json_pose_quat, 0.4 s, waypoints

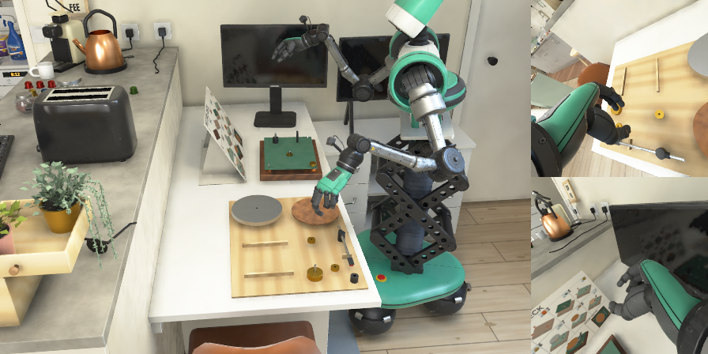R 604 -199 382, 59 50 -64, 65 -76 1, 20, tips 14 23 124, 15 71 126, 7 44 74, -10 40 66, -22 39 59. L 296 614 167, 0 -1 -100, -68 -73 0, 37, tips 15 -21 124, 23 -73 125, 7 -73 125, -10 -40 66, -22 -39 60. Base. Camera 184 1952 1034, 19 -85 -49, -98 -21 -2
{"right": {"position": [0.604, -0.199, 0.382], "rotation": [0.144, -0.849, -0.313, -0.401], "gripper": 0.020, "thumb": [0.014, 0.023, 0.124], "index": [0.015, 0.071, 0.126], "middle": [0.007, 0.044, 0.074], "ring": [-0.010, 0.040, 0.066], "little": [-0.022, 0.039, 0.059]}, "left": {"position": [0.296, 0.614, 0.167], "rotation": [0.003, 0.931, -0.366, 0.001], "gripper": 0.037, "thumb": [0.015, -0.021, 0.124], "index": [0.023, -0.073, 0.125], "middle": [0.007, -0.073, 0.125], "ring": [-0.010, -0.040, 0.066], "little": [-0.022, -0.039, 0.060]}, "base": [0.000, 0.000, 0.000]}

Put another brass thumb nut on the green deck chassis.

{"right": {"thumb": [0.015, 0.023, 0.124], "index": [0.015, 0.070, 0.126], "ring": [-0.010, 0.040, 0.065], "little": [-0.021, 0.039, 0.059]}, "left": {"position": [0.270, 0.681, 0.117], "rotation": [0.000, 0.989, -0.149, -0.003], "middle": [0.006, -0.073, 0.126], "little": [-0.021, -0.039, 0.059]}}
